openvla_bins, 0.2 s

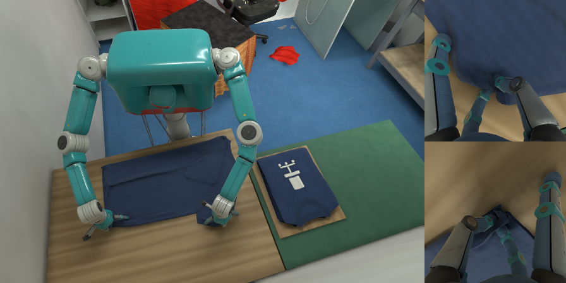R -460 369 1078, -2 51 86, -30 -82 48, 0, tips 0 -7 123, 81 0 120, 0 7 123, -76 0 121. L 41 352 1089, 0 51 86, -28 -82 49, 0, tips 0 3 122, 75 0 122, 0 -9 123, -75 0 121. Base. Camera 1132, 0 -50 -86

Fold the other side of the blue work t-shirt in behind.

128 127 127 128 128 128 0 128 128 128 128 128 128 128 128 128 129 128 128 128 127 127 128 128 128 0 128 128 128 128 128 128 128 128 128 128 128 128 128 128 128
